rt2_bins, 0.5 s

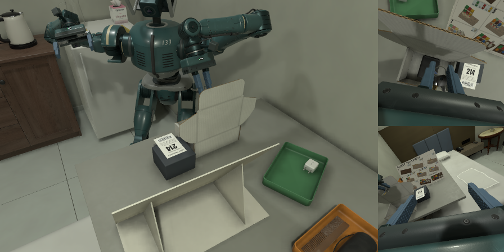R 374 -233 334, 84 46 -29, 44 -89 -13, 110. L 459 262 248, 38 33 -87, 66 -75 0, 25. Base. Camera 1211 296 681, -78 -9 -62, -12 99 0

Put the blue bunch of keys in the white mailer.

0 128 128 128 128 128 128 0 129 130 40 128 129 116 254 128 128 128
